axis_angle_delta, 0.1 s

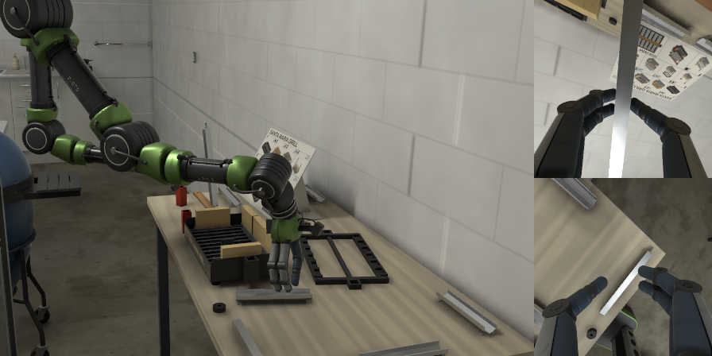R 557 -639 178, -2 -26 -97, -70 -69 20, 42, tips 0 -30 145, 12 29 146, -12 29 146. L 568 171 226, 98 14 -16, -18 95 -25, 13, tips 0 15 144, 12 -15 146, -12 -15 146. Base. Camera 134 -1739 728, 31 91 -26, 95 -31 2

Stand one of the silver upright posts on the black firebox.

right position: -0.3 -2.3 -1.1; rotation: 0.33 -0.05 -0.94 13.2; thumb: 0.0 0.0 0.0; index: 0.0 0.0 0.0; middle: 0.0 0.0 0.0
left position: 0.5 -3.6 0.6; rotation: 0.72 0.09 -0.68 12.8; gripper: 0.0; thumb: 0.0 -2.9 -1.5; index: 0.0 2.7 -1.4; middle: 0.0 2.6 -1.3
base: 0.0 0.0 0.0
